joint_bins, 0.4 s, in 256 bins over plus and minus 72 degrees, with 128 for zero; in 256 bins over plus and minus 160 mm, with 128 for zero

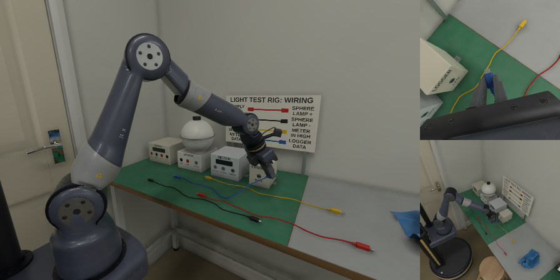R joints 33 34 82 -3 33 6, 544 -320 116, 41 -30 -86, -59 -81 0, 16. Torso joints 433. Base. Camera -133 -486 412, 82 51 -24, 53 -85 -2

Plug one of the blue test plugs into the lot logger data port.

127 127 127 154 132 82 1 128 128 128 128
